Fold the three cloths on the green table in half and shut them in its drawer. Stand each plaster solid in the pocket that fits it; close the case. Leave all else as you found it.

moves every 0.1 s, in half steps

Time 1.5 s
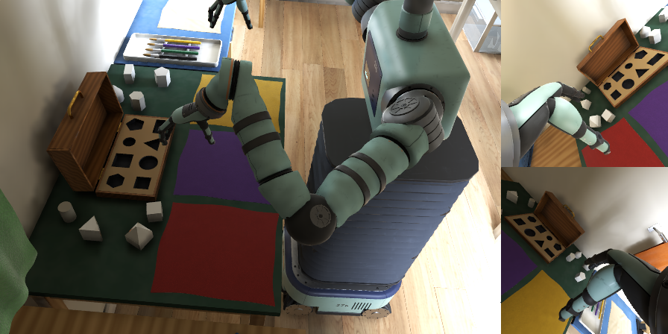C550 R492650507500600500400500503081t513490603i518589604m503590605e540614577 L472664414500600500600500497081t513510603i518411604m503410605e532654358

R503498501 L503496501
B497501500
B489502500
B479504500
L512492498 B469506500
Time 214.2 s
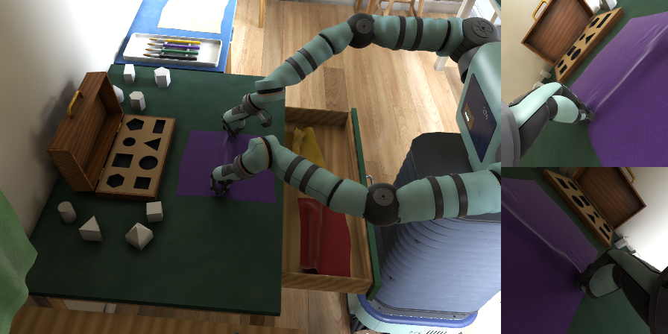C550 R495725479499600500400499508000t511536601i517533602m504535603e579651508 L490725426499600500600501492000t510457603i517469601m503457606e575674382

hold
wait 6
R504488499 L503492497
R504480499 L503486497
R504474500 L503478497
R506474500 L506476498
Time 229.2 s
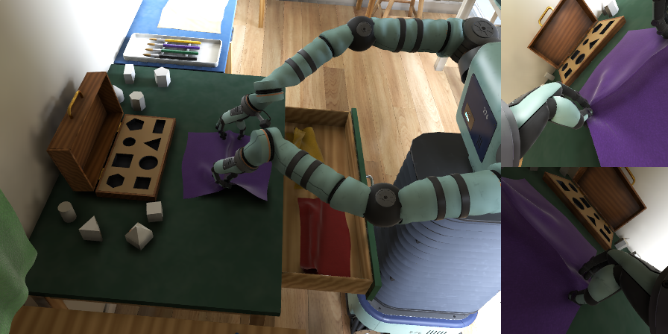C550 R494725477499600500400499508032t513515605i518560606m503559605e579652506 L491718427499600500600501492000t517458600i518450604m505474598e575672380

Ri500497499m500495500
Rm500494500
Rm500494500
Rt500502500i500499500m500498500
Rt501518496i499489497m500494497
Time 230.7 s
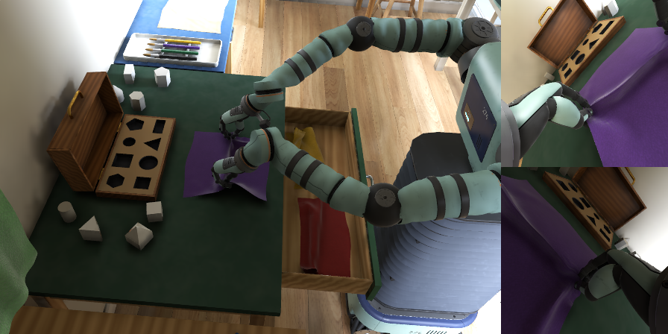C550 R494725477499600500400499508000t513532602i517544604m504542604e579652506 L491718427499600500600501492000t517458600i518450604m505474598e575672380

Rt505534479i498475486m500487493
Rt506535478i498475485
Rm500487493
Rt506536477i498474484
hold
Rt506537477m500487492
hold
Ri498474484
Ri498473484m500486492
Rt506538476
hold
Rt506539475i497473483m501486491
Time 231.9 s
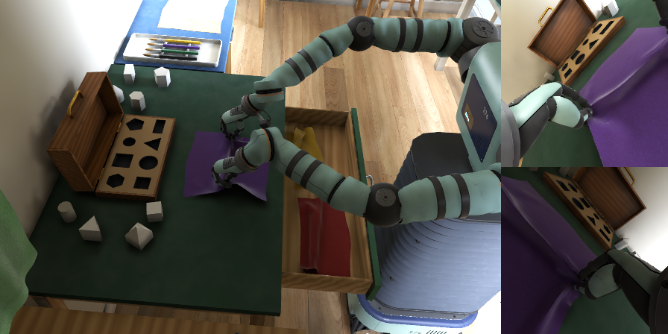C550 R494725477499600500400499508000t513531603i517543605m504540605e579652506 L491718427499600500600501492000t517458600i518450604m505474598e575672380

R504502500
R504494499
R504486499t506540475i497472483
R504478500m502486491
R505472502t506540474
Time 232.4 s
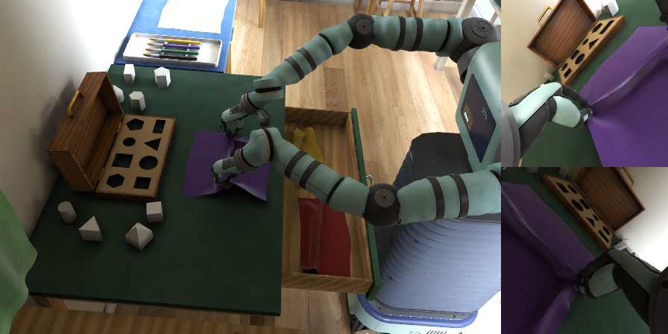C550 R493722477499600500400499508000t514531604i518543606m503539604e579650507 L491719427499600500600501492000t517458600i518450604m505474598e575672380

R507472502t506541474i496470482
R506476500t506541473i496470481m502486491
R504486499
Rt506542473
Rm502486491
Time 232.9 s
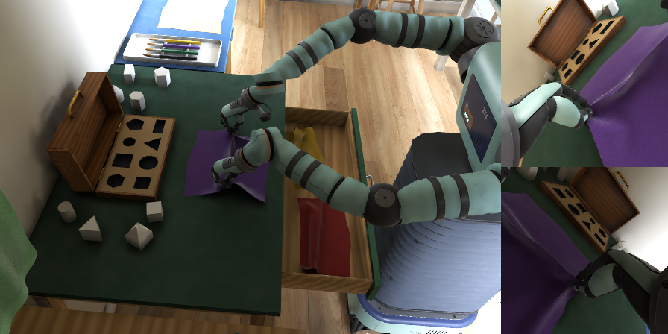C550 R494718477499600500400499508000t514530604i518542606m503538604e579647507 L491718427499600500600501492000t517458600i518450604m505474598e575672380

hold
Rm502485491
Rt506543472
R504488500 L504490499
R504478500 L502478499
R507462502499498498500 L502462499
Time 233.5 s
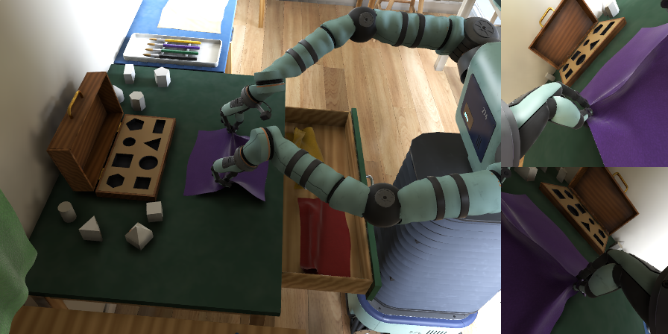C550 R494716477499600500400499508000t514530605i518542606m503538605e580645508 L491717427499600500600501492000t517458600i518450604m505474598e575671380

R507446502m502485490 L504450499499498498500
R506438500 L506440498
R508434499500498500500 L506436498500498500500
R509434496 L507436495
R511434496 L510432494e496464495
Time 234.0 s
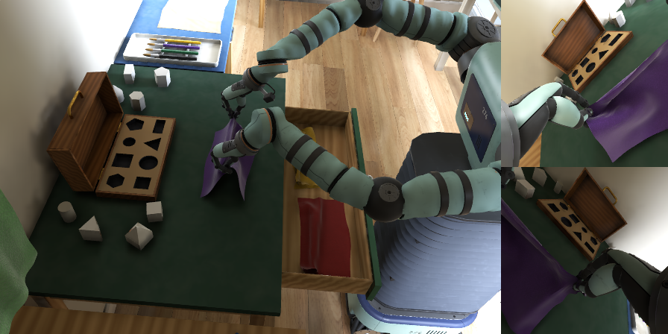C550 R495700477500600500400500506000t514530605i518542606m503538605e581635511 L491701426500600500600500493000t517458600i518450604m505474598e573664378

R513436495 L514436492e496466491
R515440494 L516440492
R513452495 L514452492
R509466496 L509464495
R508482499 L507482497
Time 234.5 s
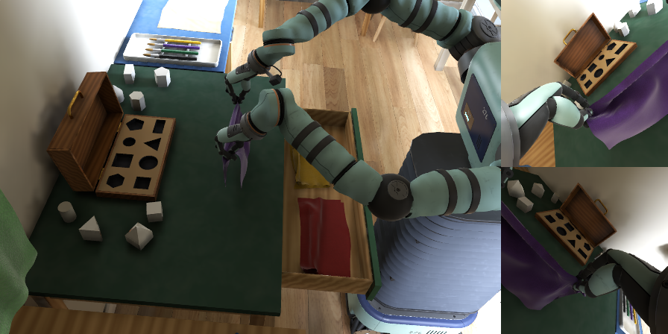C550 R497687475500600500400500506000t514530605i518542606m503538605e584627512 L494687424500600500600500493000t517458600i518450604m505474598e573657375

L506492498
hold
R503496501 L502496499
hold
hold
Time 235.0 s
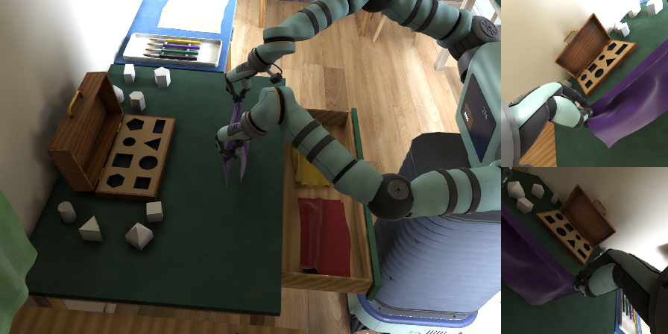C550 R497686476500600500400500506000t514530605i518542606m503538605e584626512 L494687424500600500600500493000t517458600i518450604m505474598e573657374

hold
hold
hold
hold
hold
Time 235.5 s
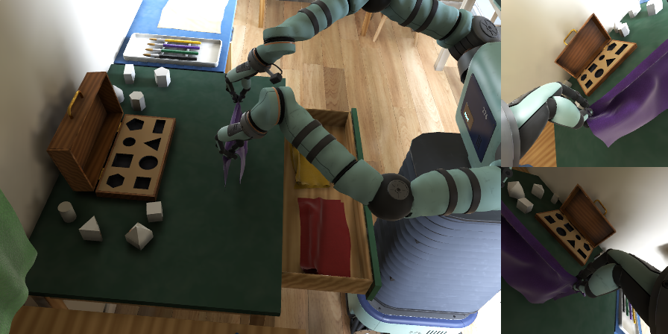C550 R497686476500600500400500506000t514530605i518542606m503538605e584626512 L494687424500600500600500493000t517458600i518450604m505474598e573657374

hold
hold
hold
hold
Ri495470481
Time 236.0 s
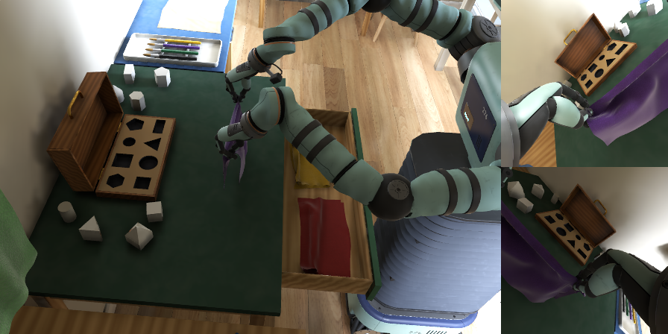C550 R497686476500600500400500506000t514530605i518542606m503538605e584626512 L494687424500600500600500493000t517458600i518450604m505474598e573657374

hold
hold
Ri495470480
hold
hold
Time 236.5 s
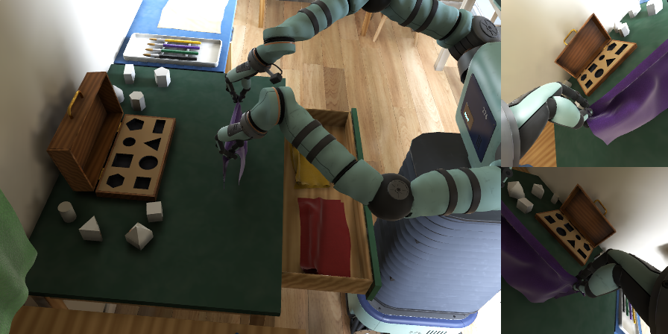C550 R497686476500600500400500506000t514530605i518542606m503538605e584626512 L494687424500600500600500493000t517458600i518450604m505474598e573657374

B496505500
B489515500
B480526501
B472535501
R512490487 B467542501
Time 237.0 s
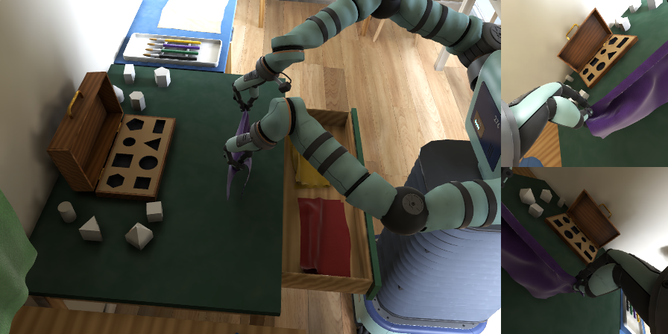C550 R504686465500600500400500506000t514530605i518542606m503538605e592626501 L501687414500600500600500494000t517458600i518450604m505474598e581657362

B466545501
B467543502
B470538502
B476530501
B484520500
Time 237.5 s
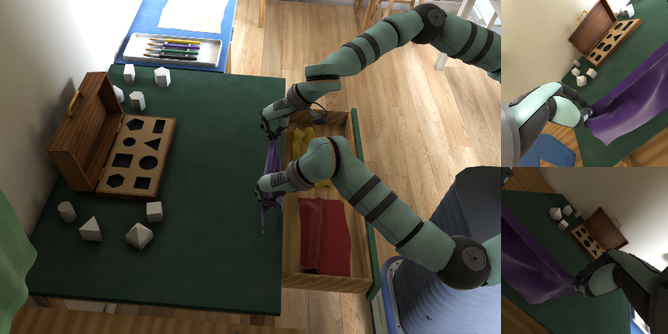C550 R521686439500600501400500506000t514530605i518542606m503538605e607626477 L518687388500600501600500494000t517458600i518450604m505474598e597657340

B493509500
hold
hold
hold
hold
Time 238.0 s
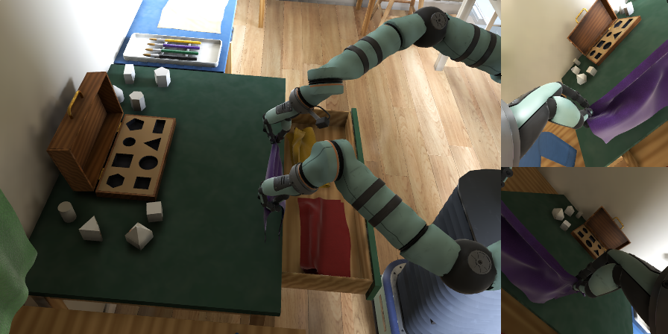C550 R521687439500600500400500506000t514530605i518542606m503538605e608626475 L518687388500600500600500494000t517458600i518450604m505474598e598657338

hold
hold
hold
hold
hold
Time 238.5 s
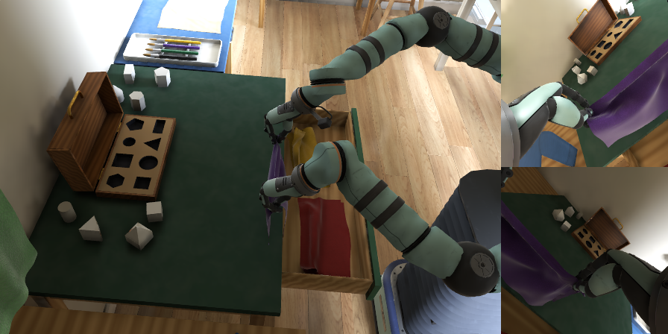C550 R522686438500600500400500506000t514530605i518542606m503538605e609626475 L519687387500600500600500494000t517458600i518450604m505474598e598657338

R516496498 L516496498
R531496497 L531494497500500500500
R546496497499500498500 L545496495499500498500
R559496497 L559498497
R573500495500500496500 L571498496500500496500
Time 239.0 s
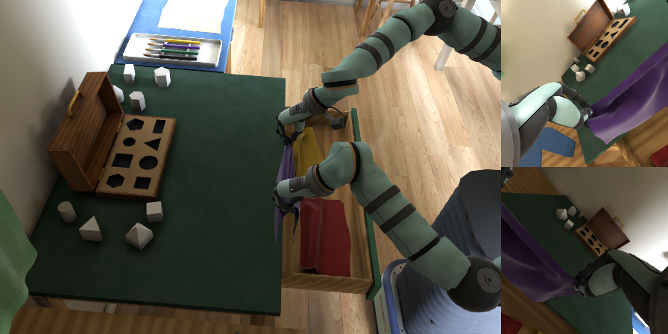C550 R531686437500600500400500506000t514530605i518542606m503538605e612620480 L528687386500600500600500494000t517458600i518450604m505474598e600659330

R581502494 L581498494
R585500493500500496500 L586500495499500496500
R588502494500500494500 L588500494498500494500
R588504494499500492500 L588502494499500492500
R588504494499500492500 L586502495499500492500
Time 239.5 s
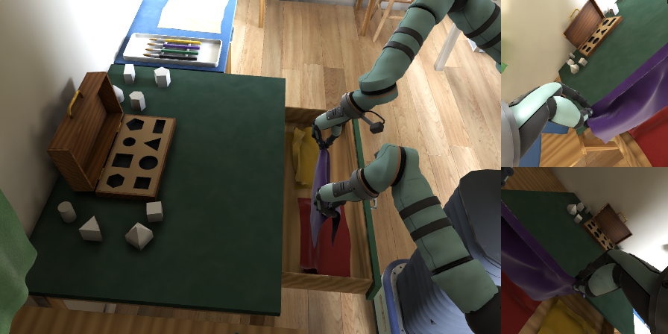C550 R554688436504600500400504506000t514530605i518542606m503538605e619611487 L551688385504600500600496494000t517458600i518450604m505474598e605658317

R588502494498500490500 L586502495498500490500
R586502495499500487500 L588502494499500487500
R586506495499500487500 L586504495499500487500
R586506495499500487500 L586506495499500487500
R583508494499500487500 L584508496499500487500
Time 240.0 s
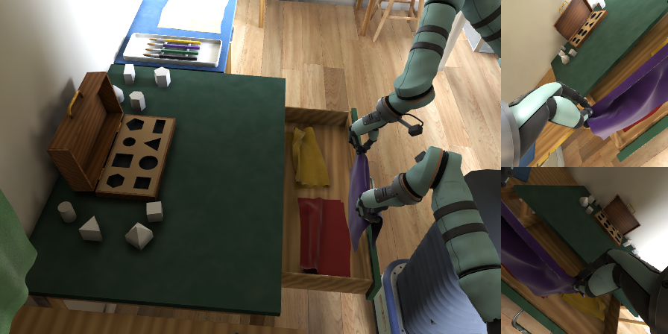C550 R578689435514599499401514506000t514530605i518542606m503538605e625606492 L575690383513599499599487494000t517458600i518450604m505474598e608653310

R581510494500500489500e511488500 L581508494499500487500
R573512495500500489500 L573510495498500488500
R564512495500500489500 L565512496498500490500
R561518496500500489500 L561518496500500489500
R552524497501500491500 L552524497500500489500
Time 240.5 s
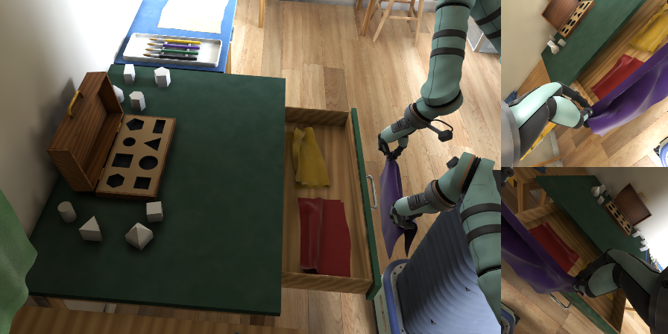C550 R598694433523597498403523506000t514530605i518542606m503538605e627604493 L594694382522598499597478494000t517458600i518450604m505474598e611650306

R532532499500500494500 L532530499
R513538499 L513536499499500496500e499536503
R500540500499500498500 L503540501499500496500
R494538500499500498500 L494540500
R482532503 L481532501
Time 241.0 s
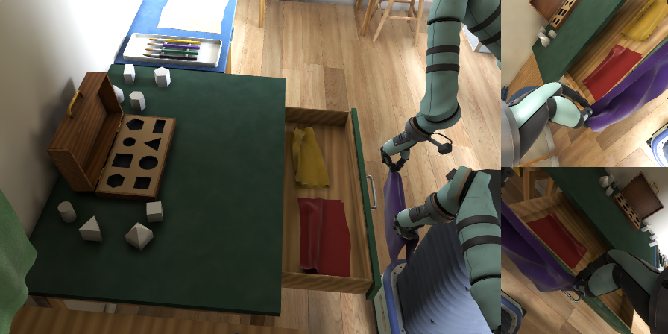C550 R601705433526597498404526506000t514530605i518542606m503538605e621609490 L598705382526597498596474494000t517458600i518450604m505474598e611658306

R467524504 L467524504
R456518504 L456516504
R452512503 L452512503
R450510504 L450510504
R451512506 L452512503
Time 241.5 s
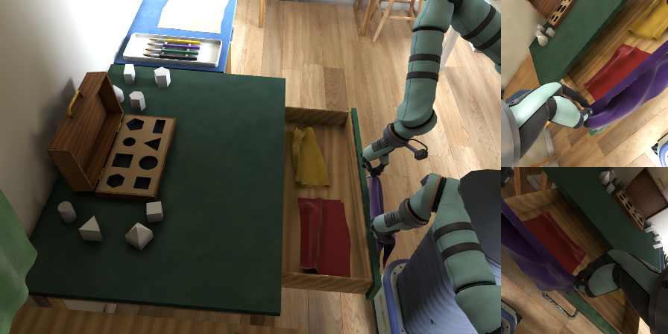C550 R588710434526596498404527506000t514530605i518542606m503538605e617615489 L585710383526596498596474494000t517458600i518450604m505474598e610664308

R455518505 L455518505
R458524503 L456524504
R461530504499500503500 L463530504501500504500e501538515
R465532503500500504500 L465532503
R468534501 L467534502
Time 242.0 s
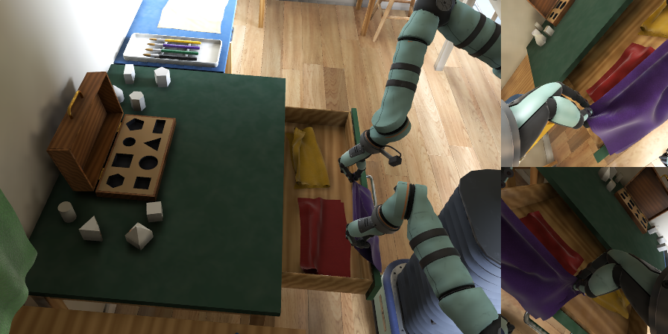C550 R576718434525597498403525506000t514530605i518542606m503538605e613623487 L573718384526597498596474494000t517458600i518450604m505474598e610672312

R471534503 L471534503499500503500
R480528503501500502500 L480526503
R488518502 L488518502
R496506501 L497508499501500502500
R500500500
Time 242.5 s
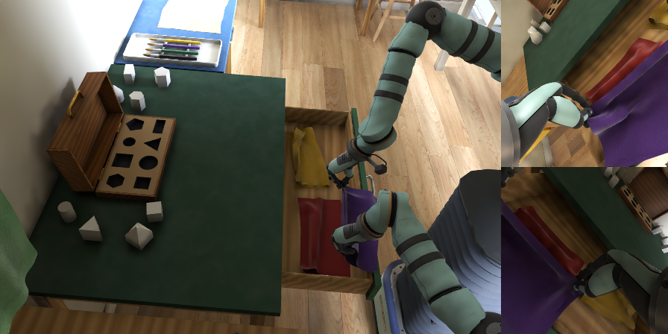C550 R571725435525597499403525506000t514530605i518542606m503538605e610628485 L567725384525597498597475494000t517458600i518450604m505474598e610676314

hold
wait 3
L501496502
hold
R500496500 L500496500
hold
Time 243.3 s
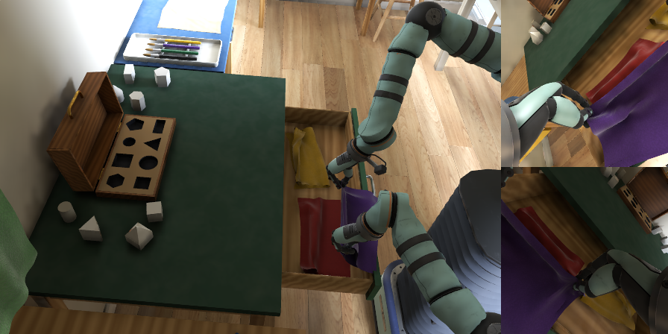C550 R570725435524597498403524506000t514530605i518542606m503538605e610629485 L567725384524597498597476494000t517458600i518450604m505474598e610676314

R503498501
hold
hold
hold
hold
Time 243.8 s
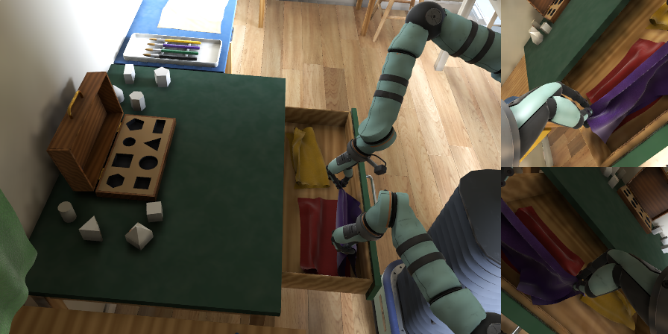C550 R570725435524597498403524506000t514530605i518542606m503538605e610629485 L567725384524597498597476494000t517458600i518450604m505474598e610676314

hold
hold
hold
hold
hold
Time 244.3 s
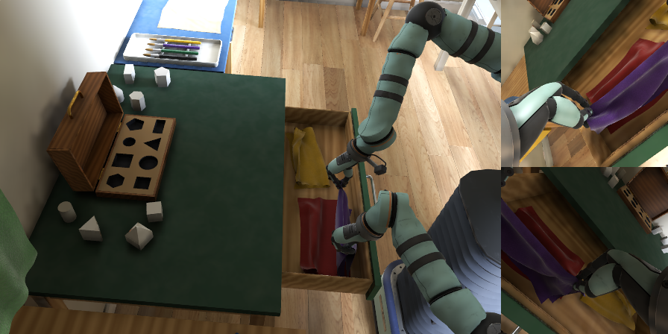C550 R570725435524597498403524506000t514530605i518542606m503538605e610629485 L567725384524597498597476494000t517458600i518450604m505474598e610676314

hold
R500498500 L501498502
R490500502 L490500502501500502500
R479502502499500503500 L479502502
R469508503500500504500 L468508501500500504500
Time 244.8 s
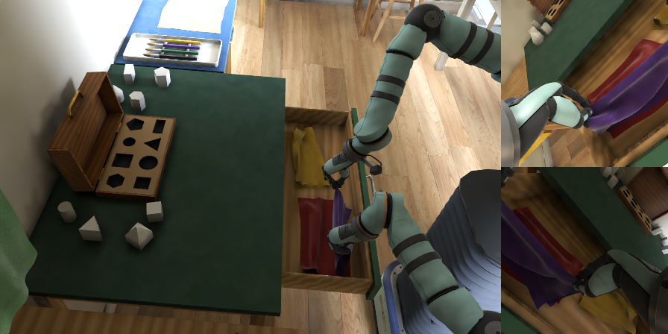C550 R567726435523597498403524506000t514530605i518542606m503538605e609630485 L563726384523597498597477494000t517458600i518450604m505474598e610677315

R461512504500500504500 L460512502
R459516505500500504500 L460516502500500504500
R463520504500500506500 L463520504500500506500
R469524503500500506500 L467524502500500506500
R471526503500500506500 L473526502500500506500
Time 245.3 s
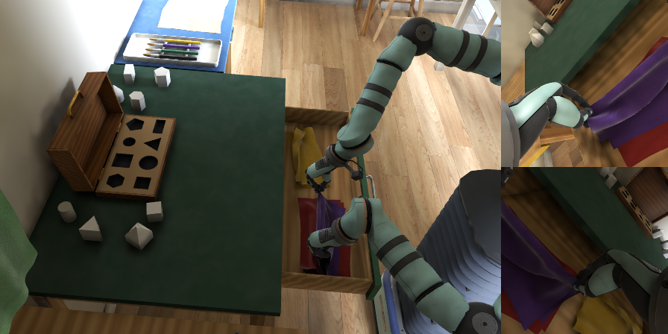C550 R556733436519598498402520506000t514530605i518542606m503538605e607637482 L552733385519598498598481494000t517458600i518450604m505474598e608680321

R475530503500500506500 L477528500500500506500
R477532502500500506500 L477530502500500506500
R482528503502500506500 L482528503500500506500
R486522503502500506500 L485522501502500506500t502474481
R489518500500500504500 L487518501502500506500
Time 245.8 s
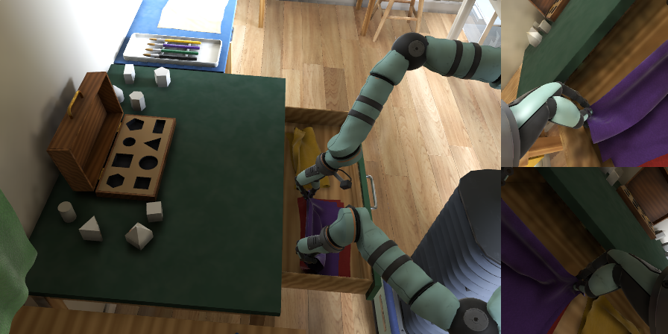C550 R550741436515599499401515506000t514530605i518542606m503538605e605646478 L546741385515599499599485494000t517458600i518450604m505474598e609685324

R490518502500500504500 L490518502500500504500
R492516501500500504500 L492518501500500504500
R494516500 L494514500
R498508501501500502500 L498506501i499525487
hold
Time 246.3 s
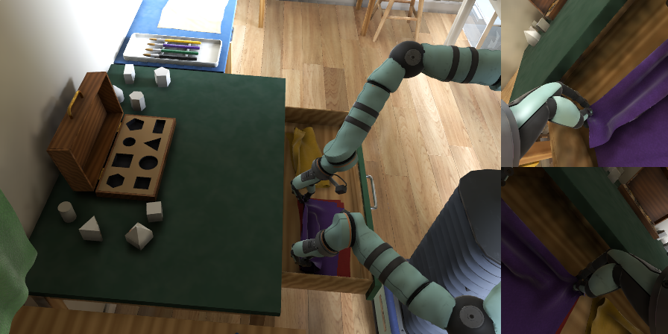C550 R547745436513599499401513506000t514530605i518542606m503538605e605650477 L544745385513599499599487494000t516458600i517449604m505474598e609687327

hold
R503496501 L502496499
hold
R503490501 L503490501
R506480504 L506480504
R509466507 L510466505
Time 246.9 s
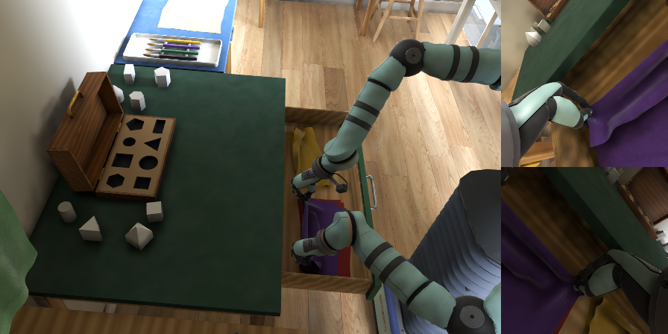C550 R547744437513599499401513506000t514530605i518542606m503538605e605649478 L544744386513599499599487494000t516458600i517449604m505474598e609686326

R510454509499500498500 L516454507
R514446508 L519446505499500498500
R517444506499500498500 L521444505
R522442502501500497500 L527442503499500496500
R530436499500500496500 L533436498
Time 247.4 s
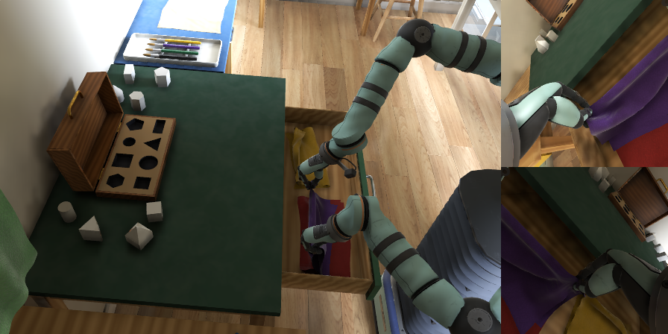C550 R551730438514599499401514506000t514530605i518542606m503538605e607637482 L549730387514599499599486494000t516458600i517449604m505474598e608681323

R536434499 L540432498500500496500
R540434498499500496500e519444510 L544434498
R544434498500500496500e521446509 L546436497499500496500e497484493
R546434497500500496500 L550434496500500494500e495456482
R548434497500500494500 L552434497500500494500
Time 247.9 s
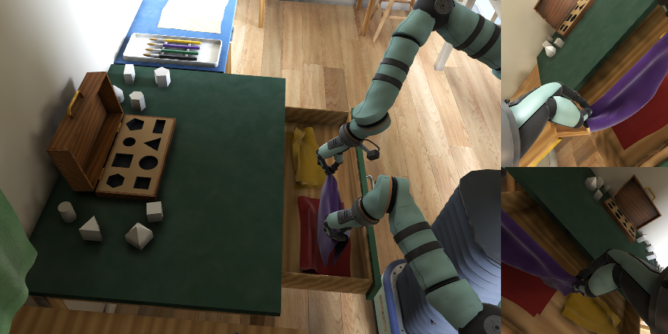C550 R562712438517599499402517506000t514530605i518542606m503538605e613621487 L561712386517599499598483494000t516458600i517449604m505474598e607672317

R551430498500500494500 L554430496
R555432498500500494500 L561432496500500494500
R562440495500500494500 L565438496499500492500
R569456495500500494500 L571454494
R573476495 L575476495500500494500
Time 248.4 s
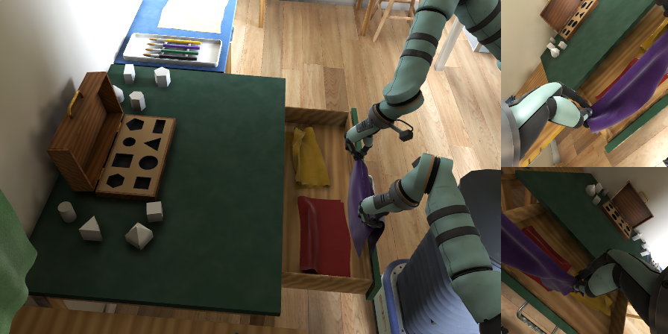C550 R578696437521598498403522506000t514530605i518542606m503538605e623609492 L578696385520598498598480494000t516458600i517449604m505474598e608657311

R575492495500500496500 L578492496
R578500496500500494500 L578498496500500494500
R571504496 L571504494500500494500e504492494
R559510497500500496500 L558510495498500494500e501502497
R537522496 L540520498
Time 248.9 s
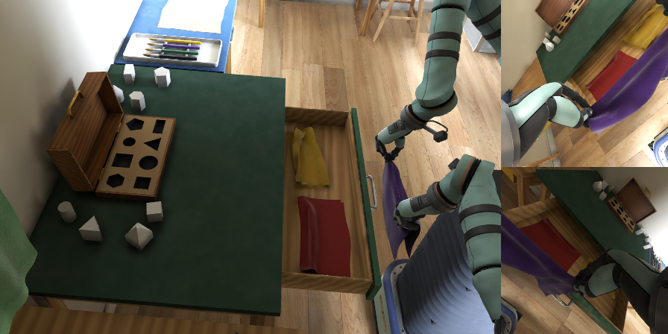C550 R597697435525597498403525506000t514530605i518542606m503538605e626606494 L598697384524597498597476494000t516458600i517449604m505474598e609653308

R515532499 L515532501
R503540501e477520485 L501540502
R498542501 L496542501
R490538502 L491540499
R477536502 L479536502
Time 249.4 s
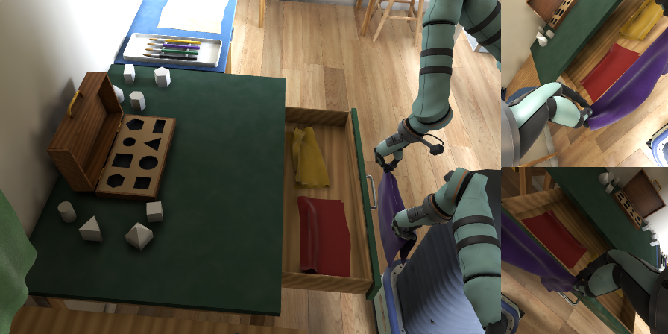C550 R598708435526597498404526506000t514530605i518542606m503538605e620611491 L598708384525597498596474494000t516458600i517449604m505474598e610661308

R465530503500500500500 L467528502
R456522504 L456522504
R453518505 L452520503
R455520505 L454520503e501532508
R458524503 L456524504e502536510
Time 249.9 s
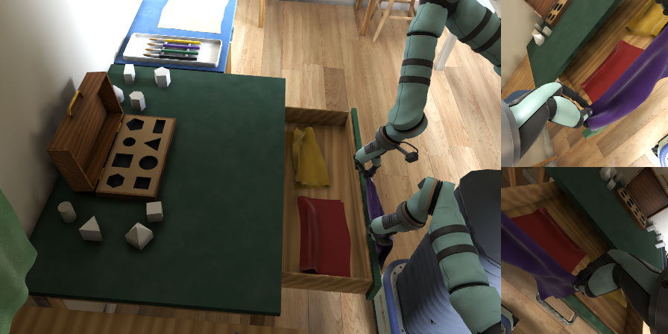C550 R586716436526596498404526506000t514530605i518542606m503538605e616618489 L586716385526597498596474494000t516458600i517449604m505474598e610669310

R461532504 L460530502
R465538503 L467536502
R469540503500500504500 L469540503501498504500
R471540503 L469540503
R471540503 L470540501
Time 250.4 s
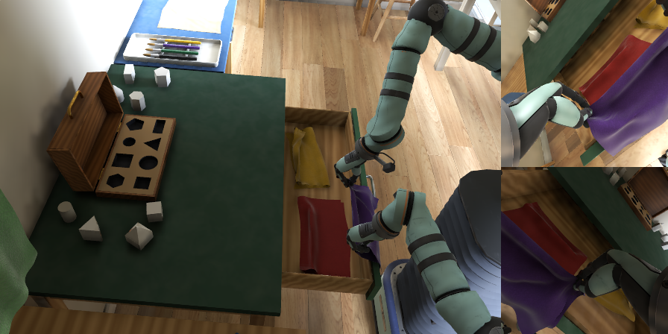C550 R575727437525597498403525506000t514530605i518543606m503538605e611628486 L576727385525597498597475494000t516458600i517449604m505474598e611678313

R471540503 L469540503501500504500
R469540503500500504500 L467538504
R467538504500500506500 L467538504500500504500
R467536502 L467536502500500506500
R465532503500500504500 L465530503500500506500
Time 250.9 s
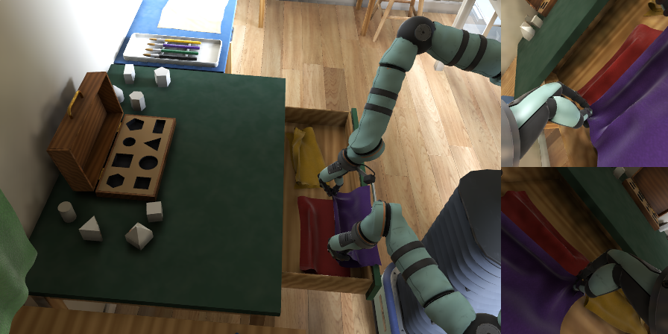C550 R566739437523597499403523506000t514530605i518542606m503538605e607639483 L566739386522597498597478494000t516458600i517449604m505474598e612685317

R463524504500500506500 L463524504500500506500
R463518504500500506500 L462518502500500506500
R463514504500500506500 L460512502502500506500
R465510503500500506500 L463508504502500506500
R467506502500500506500 L465504503500500506500
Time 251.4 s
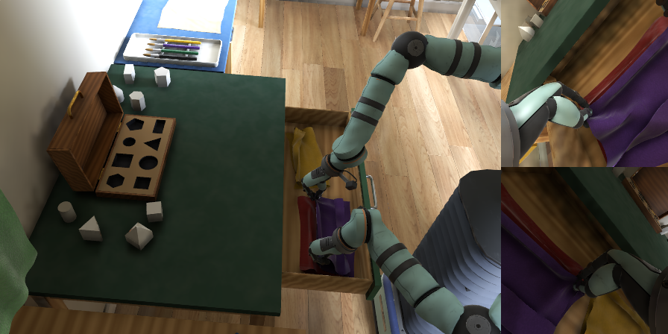C550 R555744438518598499402518506000t514530605i518542606m503538605e605646480 L555744386518598499598482494000t516458600i517449604m505474598e611687323

R469502503500500506500 L467502502500500506500
R470502505500500506500 L471500503501500508500
R474502504500500506500 L474500504501500508500
R477498502500500506500 L477498502500500506500
R485496501 L485496501
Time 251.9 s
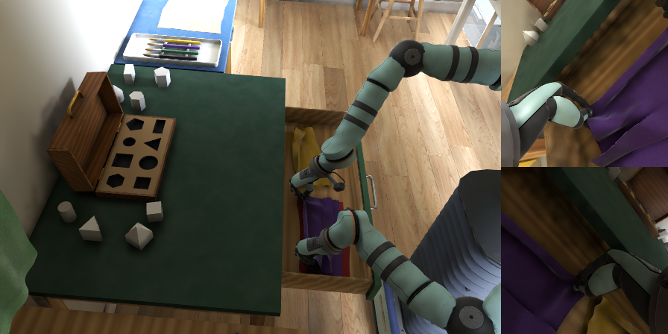C550 R546746438513599499401513506000t514530605i518542606m503538605e605651477 L546746387513599499599487494000t516458600i517449604m505474598e609688327

R496498500 L494496500
hold
R503496501
hold
R504490500 L504492499
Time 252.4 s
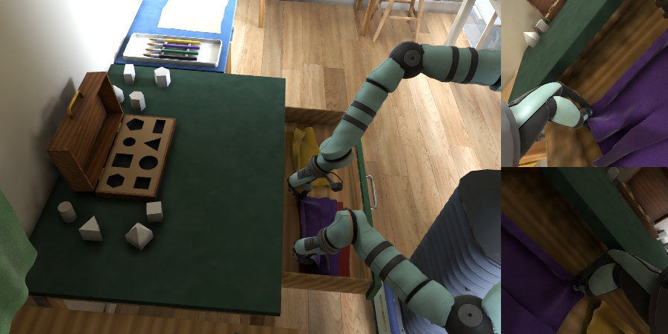C550 R545746438513599499401513506000t514530605i518542606m503538605e604651477 L545746387512599499599488494000t516458600i517449604m505474598e609688327

R506480500 L506480500
R511468500 L511466500
R513456501 L513456499499500498500
R517450500499500498500 L516450498
R519446499 L519446499499500498500
